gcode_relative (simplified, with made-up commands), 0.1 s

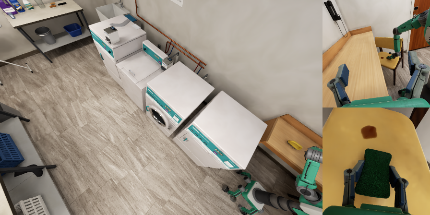R 324 -604 535, 54 -54 -64, -70 -71 0, 53. L 441 186 1180, 3 -99 -15, -100 -3 2, 116. Base. Camera -1035 1424 2276, 34 28 -90, 79 -61 11

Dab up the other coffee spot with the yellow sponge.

T1 G91 G1 X10.3 Y-6.8 Z12.3 A0.0 B0.0 C0.0 S51.9
T2 G91 G1 X0.0 Y-0.3 Z0.0
